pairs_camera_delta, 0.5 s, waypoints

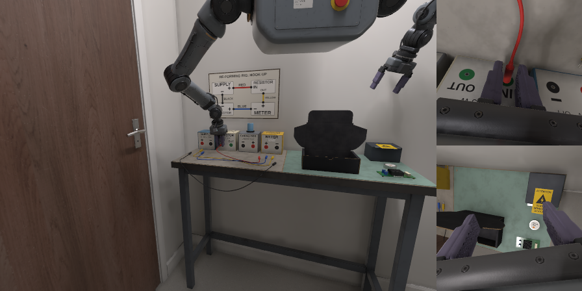R 753 -259 937, -15 80 58, 98 19 -2, 94. L 14 -10 1275, 13 86 49, -93 -6 36, 22. Base. Camera 324, -3 -97 -22

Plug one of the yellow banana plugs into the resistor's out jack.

L: position x=-5 y=-13 z=-8 rotation rx=+0.0 ry=+0.0 rz=+0.0 grip=-1 | base forward=+0 left=+0 turn_left=+0.0
